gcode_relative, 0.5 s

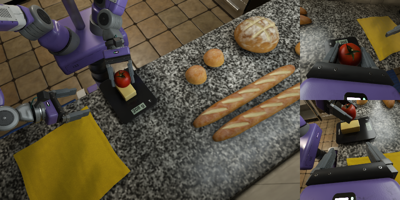R 457 -151 112, -7 82 -57, 100 9 0, 94. L 465 24 108, 79 -27 -55, -33 -94 0, 63. Camera 841 -53 724, -38 18 -91, 51 86 -4

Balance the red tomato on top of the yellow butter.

T2 G91 G1 X-3.9 Y-0.3 Z-2.3 A0.0 B0.0 C0.0 S59.9
